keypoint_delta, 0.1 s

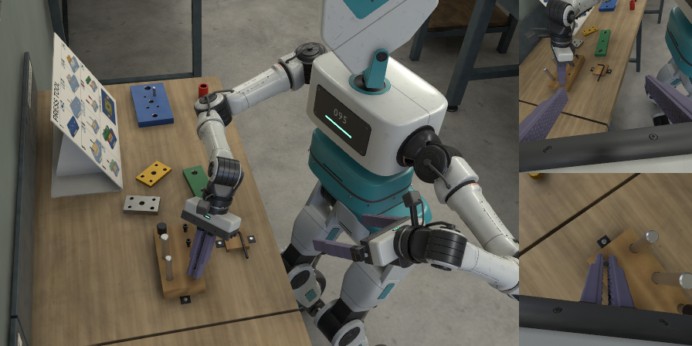R -80 1163 916, -24 89 -39, -86 0 52, 8. L 232 940 856, -53 57 63, 80 7 60, 128. Base. Camera 1220, 4 68 74, 100 -6 0

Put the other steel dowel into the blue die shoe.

R500482500494501505507501497 L500500500 B500500500
